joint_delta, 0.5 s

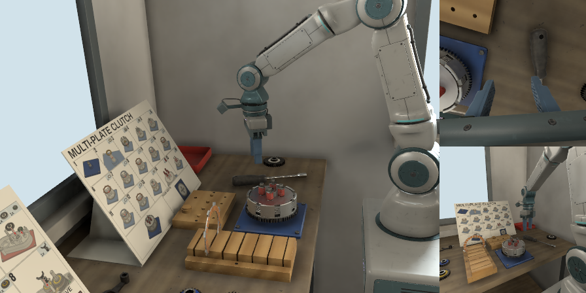R joints 14 10 3 115 -1 55 -31, 463 -76 935, -1 0 -100, 35 -94 -1, 52. Torso joints 413. Base. Camera 230 1056 1402, 27 -90 -35, -96 -27 -6

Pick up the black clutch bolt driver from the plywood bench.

R526604492421494472433500 B500500500
